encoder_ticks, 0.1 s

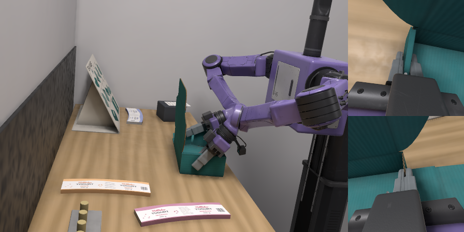R joints 82 41 57 136 -146 -112 152, 435 -114 55, 89 -1 -46, -2 -100 -1, 2. L joints 93 58 60 135 -126 -79 115, 449 173 38, 60 -3 -80, -4 -100 1, 15. Torso joints 777. Base. Camera 720 1363 507, -14 -96 -25, -99 12 11
2984,2513,2694,3597,389,769,3778,2,3107,2712,2735,3586,617,1155,3355,15,777,0,0,2048

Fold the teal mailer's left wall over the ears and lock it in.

2973,2511,2691,3583,383,759,3791,0,3082,2679,2725,3556,597,1153,3378,13,776,0,0,2048
